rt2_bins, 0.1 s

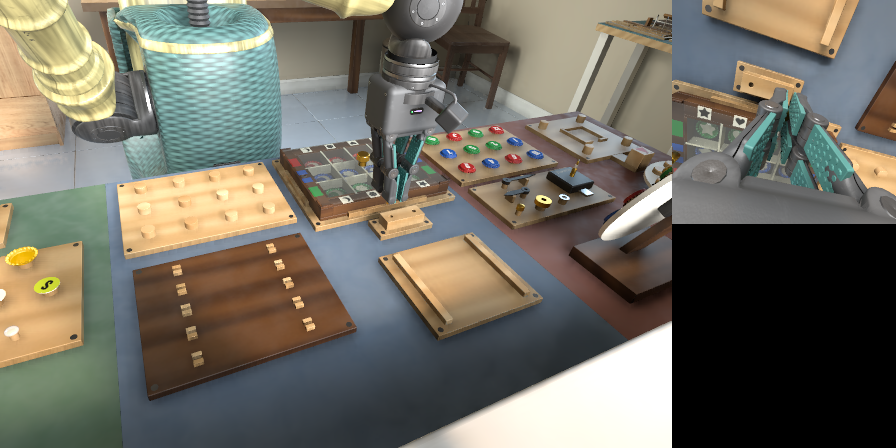R 630 142 68, 0 0 -100, 0 -100 0, 6. Camera 1049 -156 381, -70 37 -61, 41 91 7

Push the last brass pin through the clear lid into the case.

0 116 121 128 128 128 128 255
